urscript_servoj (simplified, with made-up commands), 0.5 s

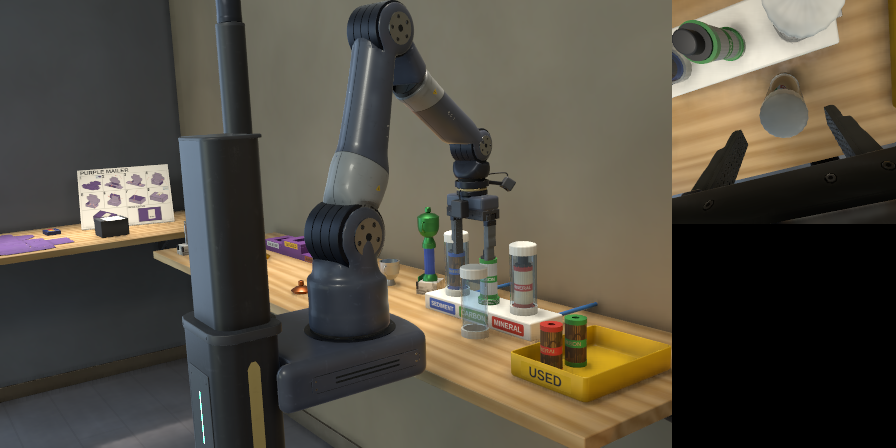R joints -11 22 103 0 54 10, 421 71 185, 0 1 -100, 1 -100 -1, 84. Torso joints 526. Base. Camera -588 -1045 503, 51 84 -16, 85 -52 -5
servoj([-0.1897, 0.3923, 1.8046, 0.0071, 0.9385, 0.1771])
rq_move(61)
set_torso([0.526])
set_base([0.000, 0.000, 0.0000])

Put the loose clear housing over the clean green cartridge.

servoj([-0.1892, 0.4551, 1.8340, 0.0069, 0.8470, 0.1761])
rq_move(89)
set_base([0.000, 0.000, -0.0003])
